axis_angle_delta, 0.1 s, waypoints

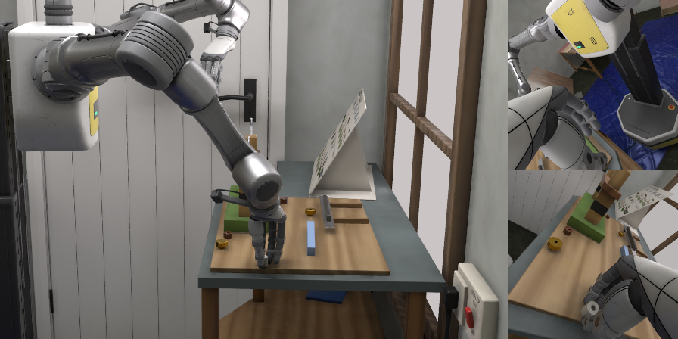R 488 -353 29, 0 0 -100, 41 91 0, 13, tips 16 36 134, 25 65 136, 7 66 135, -11 60 132. L 443 299 305, 1 0 -100, 54 84 0, 33, tips 15 -26 134, 25 -75 135, 6 -76 135, -11 -76 131. Camera 232 -1849 609, 15 96 -25, 99 -15 1

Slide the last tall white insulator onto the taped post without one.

right position: 0.0 0.0 1.8; rotation: -0.09 0.25 -0.96 0.6; gripper: 0.0; thumb: 0.0 0.8 -0.2; index: -0.1 -0.6 -0.2; middle: 0.0 -0.3 -0.1; ring: 0.0 0.0 0.0
left position: 0.0 0.0 0.0; rotation: -0.79 0.61 -0.07 0.3; gripper: 3.3; thumb: 0.0 0.0 0.0; middle: 0.0 0.0 0.0
